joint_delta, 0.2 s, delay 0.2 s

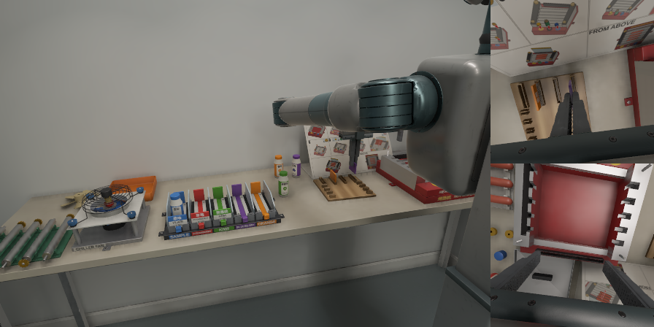R joints 96 50 -103 103 -88 81 -127, 604 -301 168, 0 0 -100, 0 100 0, 128. L joints 78 17 -89 98 -102 88 76, 572 4 91, 0 0 -100, -9 -100 0, 4. Torso joints 789. Base. Camera -518 654 601, 91 -14 -38, -18 -98 -6

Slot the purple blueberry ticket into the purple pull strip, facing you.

R500500500500500500500500 L539637525655555532361496 B500500500
